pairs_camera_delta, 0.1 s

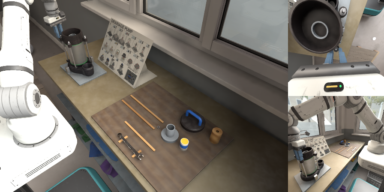R -507 -369 1233, 0 73 69, -55 57 -61, 17. Base. Camera 809, -1 -73 -68

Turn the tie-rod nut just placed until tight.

position x=-1 y=+2 z=-1 rotation rx=-0.2 ry=-16.5 rz=-16.1 grip=+11 | base forward=+0 left=+0 turn_left=+0.0
